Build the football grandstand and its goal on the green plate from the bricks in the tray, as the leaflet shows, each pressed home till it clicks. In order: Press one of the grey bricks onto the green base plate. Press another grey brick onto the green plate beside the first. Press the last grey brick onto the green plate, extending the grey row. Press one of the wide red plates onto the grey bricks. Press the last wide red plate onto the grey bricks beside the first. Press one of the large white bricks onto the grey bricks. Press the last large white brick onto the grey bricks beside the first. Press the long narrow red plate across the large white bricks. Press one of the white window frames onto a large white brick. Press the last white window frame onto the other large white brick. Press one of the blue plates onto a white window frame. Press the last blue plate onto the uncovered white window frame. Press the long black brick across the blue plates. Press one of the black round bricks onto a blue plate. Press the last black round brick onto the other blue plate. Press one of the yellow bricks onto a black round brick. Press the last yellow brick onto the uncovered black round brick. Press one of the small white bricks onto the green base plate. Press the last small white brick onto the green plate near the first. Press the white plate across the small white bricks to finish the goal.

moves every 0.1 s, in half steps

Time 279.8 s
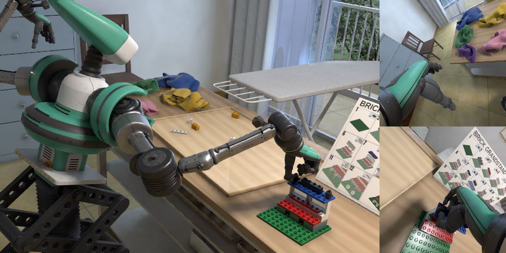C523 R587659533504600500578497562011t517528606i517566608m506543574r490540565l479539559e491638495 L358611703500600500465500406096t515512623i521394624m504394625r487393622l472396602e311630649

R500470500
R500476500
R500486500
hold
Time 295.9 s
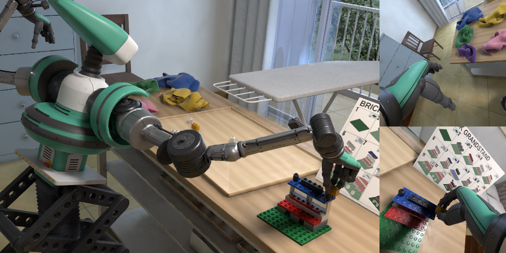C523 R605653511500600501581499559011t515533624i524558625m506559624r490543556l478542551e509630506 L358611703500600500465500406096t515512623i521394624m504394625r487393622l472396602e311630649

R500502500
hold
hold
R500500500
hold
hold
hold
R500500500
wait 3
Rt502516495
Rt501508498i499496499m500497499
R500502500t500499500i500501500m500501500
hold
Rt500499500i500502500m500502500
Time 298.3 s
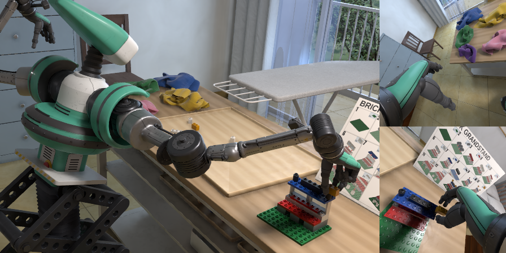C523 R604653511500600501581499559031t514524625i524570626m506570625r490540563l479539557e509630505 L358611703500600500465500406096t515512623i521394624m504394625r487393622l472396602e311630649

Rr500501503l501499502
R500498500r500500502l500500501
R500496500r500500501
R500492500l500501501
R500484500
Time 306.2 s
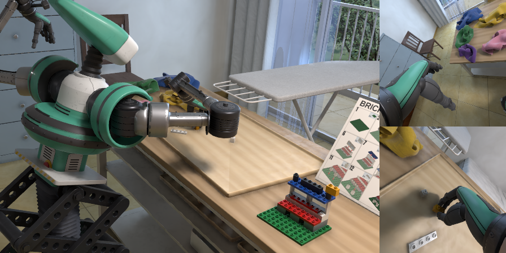C523 R516677666500600500580500560011t515533624i523558625m506560625r490540560l479540554e535632574 L358611703500600500465500406096t515512623i521394624m504394625r487393622l472396602e311630649

R500474500r500501497l500501498
R498472501
R498474501
R500480500r499501499l500501499
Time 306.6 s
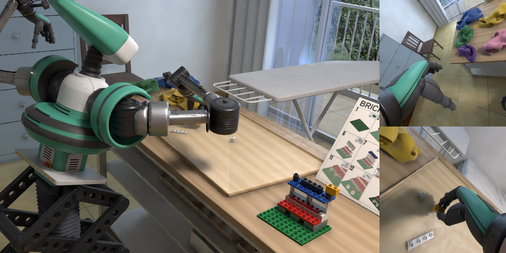C523 R516671666500600500580500560011t515533624i523558625m506560625r490541557l479541552e535630574 L358611703500600500465500406096t515512623i521394624m504394625r487393622l472396602e311630649

R502488499
R500494500
Rr500501499l500500499
hold
hold
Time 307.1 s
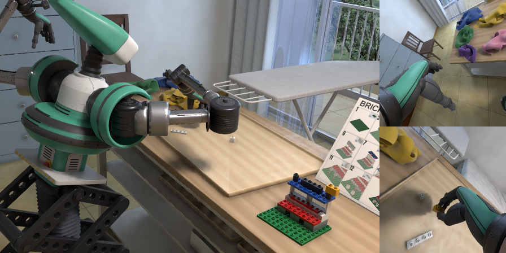C523 R516670666500600500580500559011t515533624i523558625m506560625r490542556l478542551e535629574 L358611703500600500465500406096t515512623i521394624m504394625r487393622l472396602e311630649

R506486487
R513472473
R527464449
R537464430
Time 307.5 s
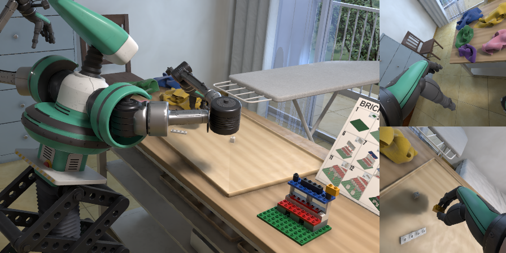C523 R519665661500600500580500559011t515533624i523558625m506560625r490542556l478541551e535628568 L358611703500600500465500406096t515512623i521394624m504394625r487393622l472396602e311630649

R546464414e500488399
R549466406e491488388
R551468403
R551470403497500499500
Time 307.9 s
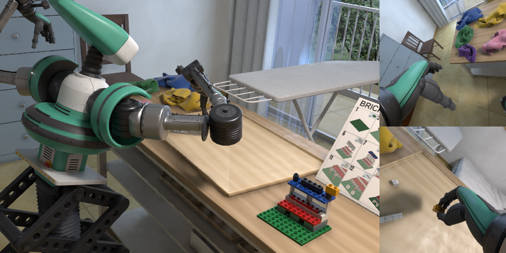C523 R529658642500600501580500559011t515533624i523558625m506560625r490542556l478541551e533627545 L358611703500600500465500406096t515512623i521394624m504394625r487393622l472396602e311630649

R552474401
R552474401
R552474403
R552476403500500500500
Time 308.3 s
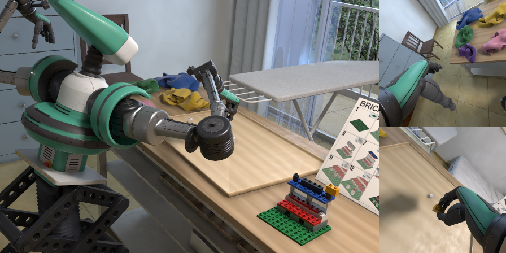C523 R540653621500600500580500560011t515533624i523558625m506560625r490542556l478541551e524628524 L358611703500600500465500406096t515512623i521394624m504394625r487393622l472396602e311630649

R552478403
R552478401
R552480401
R552480401e445514451
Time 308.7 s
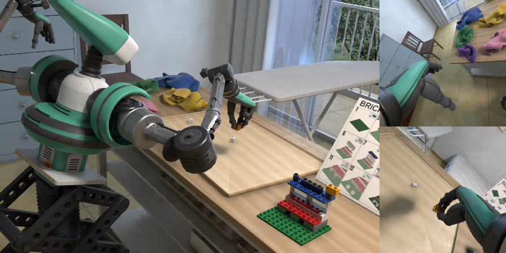C523 R551648600500600500580499560011t515533624i523558625m506560625r490542556l478541551e511629507 L358611703500600500465500406096t515512623i521394624m504394625r487393622l472396602e311630649

R554482402
R554482402
R552484401
R552484401
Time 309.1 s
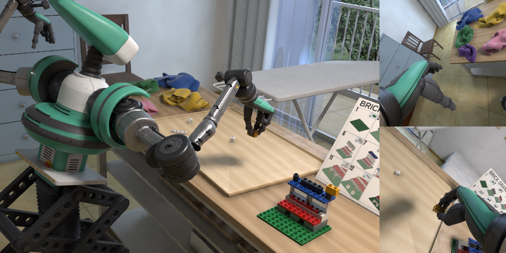C523 R562645579500600500580499560011t515533624i523558625m506560625r490542556l478541551e500631500 L358611703500600500465500406096t515512623i521394624m504394625r487393622l472396602e311630649

R552486401e475510486
R554486402e484512491
R554488400
R554492400
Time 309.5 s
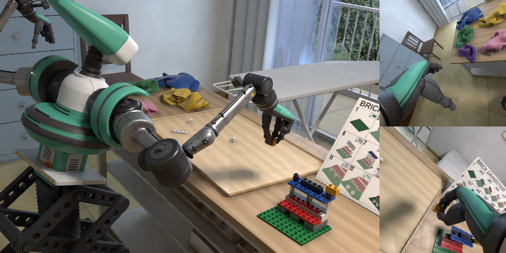C523 R573642558500600500580500560011t515533624i523558625m506560625r490542556l478541551e496633497 L358611703500600500465500406096t515512623i521394624m504394625r487393622l472396602e311630649

R551492403499500498500
R547498411
R541504424
R533508442
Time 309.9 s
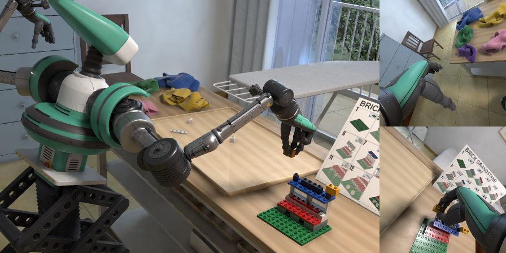C523 R583642539500600500580499560011t515533624i523558625m506560625r490542556l478541551e496633497 L358611703500600500465500406096t515512623i521394624m504394625r487393622l472396602e311630649

R521512464e503504501
R509512479e500508500
R503508490
hold
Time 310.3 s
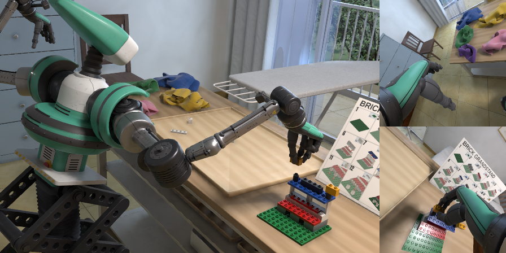C523 R586644534501600500580499560011t515533624i523558625m506560625r490542556l478541551e496634497 L358611703500600500465500406096t515512623i521394624m504394625r487393622l472396602e311630649

R501500502
hold
hold
hold
R499504498502500499500
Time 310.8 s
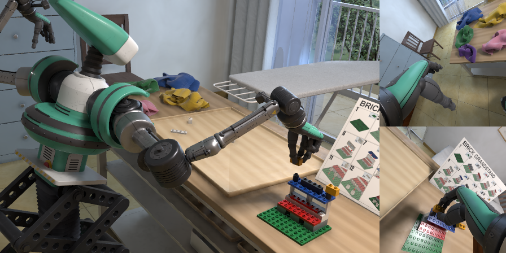C523 R586644534501600500580499559011t515533624i523558625m506560625r490542556l478541551e496633497 L358611703500600500465500406096t515512623i521394624m504394625r487393622l472396602e311630649

R499508498504500500500
R499510498504500500500
R500512500
R500516500
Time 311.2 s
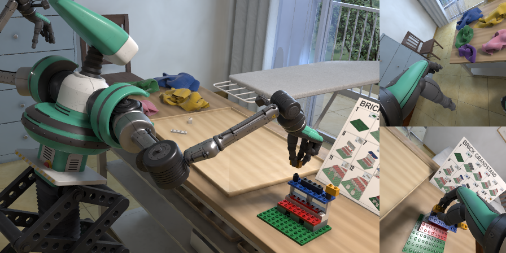C523 R586646534501600502580498559011t515533624i523558625m506560625r490542556l478541551e495634497 L358611703500600500465500406096t515512623i521394624m504394625r487393622l472396602e311630649

R498518501t501515495i499491497r500501500
R500516500
R500512500
R500510500
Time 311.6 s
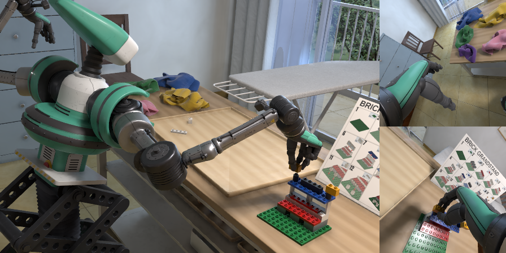C523 R586650534501600502580498559011t514533624i524558625m506560625r490543556l478541551e493634496 L358611703500600500465500406096t515512623i521394624m504394625r487393622l472396602e311630649

R500508500
R500508500
R500508500
hold
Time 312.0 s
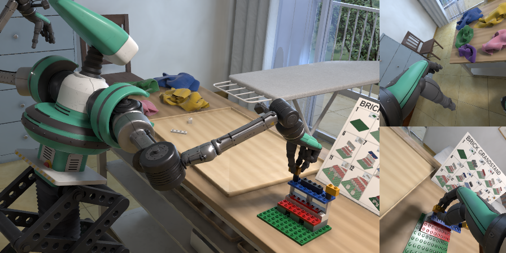C523 R586652534501600502580498559011t514533624i524558625m506560625r490543556l478541551e493635496 L358611703500600500465500406096t515512623i521394624m504394625r487393622l472396602e311630649

hold
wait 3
R500502500
hold
hold
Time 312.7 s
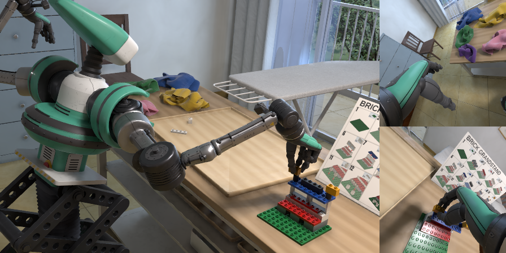C523 R586652534501600502580498559011t514533624i524558625m506560625r490543556l478541551e493635496 L358611703500600500465500406096t515512623i521394624m504394625r487393622l472396602e311630649

R500504500500504500500
R500508500500508500500
R500510500
R502508499
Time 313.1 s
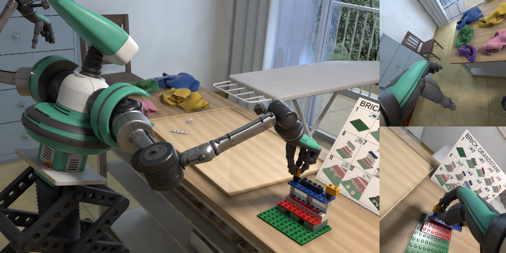C523 R586652534501600502582498557011t514533624i524558625m506560625r490543556l478541551e492635495 L358611703500600500465500406096t515512623i521394624m504394625r487393622l472396602e311630649

R500508500
hold
R500504500t503515496
R500502500
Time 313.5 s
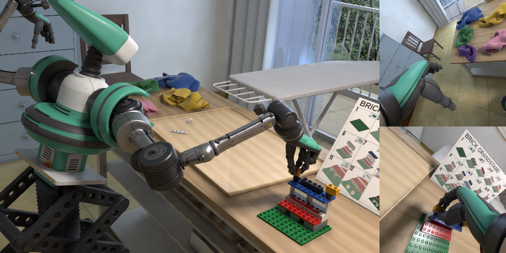C523 R586652534501600502582498557011t514533624i524558625m506560625r490543556l478541551e492635495 L358611703500600500465500406096t515512623i521394624m504394625r487393622l472396602e311630649

R500502500
hold
R500502500
hold
Rt502511497i499493498m500495498
Rt501504499i500498499m500498499
Rt500499500i500501500m500501500
R500502500t500499500i500501500m500501500
Rt500498500i500502500m500502500
Rt500498500i500502500m500502500
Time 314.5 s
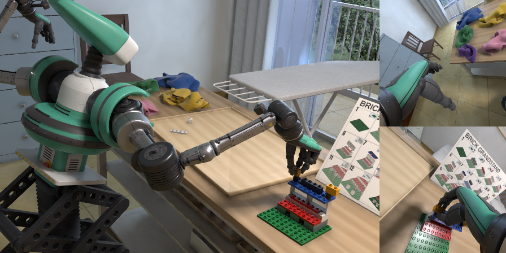C523 R586653534501600502582498557015t514531625i524560625m506562625r490543556l478541551e492635495 L358611703500600500465500406096t515512623i521394624m504394625r487393622l472396602e311630649

Rt500495500i500506500m500505500r500499501l500499501
Rt501496500m500504500r500498504
Rt501498500l501498505
Rr500499507l501499504
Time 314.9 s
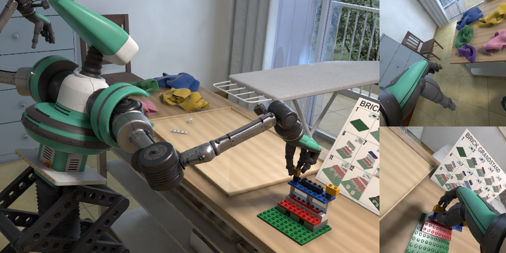C523 R586653534501600502582498557024t514527625i524565625m506566625r490541559l478540553e492635495 L358611703500600500465500406096t515512623i521394624m504394625r487393622l472396602e311630649

hold
R500498500r500500504l500500502
R500496500r500500502
R500494500r500500502l500500502
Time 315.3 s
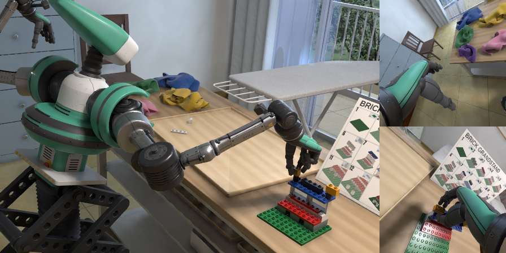C523 R586652534501600502582498557024t515527625i524566625m506566625r490541565l478539557e492635495 L358611703500600500465500406096t515512623i521394624m504394625r487393622l472396602e311630649

R500492500
R500488500l500500502
R500482500
R499476498
